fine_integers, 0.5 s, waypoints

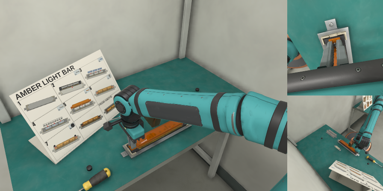R 498 98 39, 0 0 -100, 100 -8 0, 8. Camera 26 399 732, 62 -47 -63, -61 -79 -1
49822,9767,3855,23080,21304,15,807

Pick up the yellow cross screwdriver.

49834,9774,3846,23074,21293,20,2308
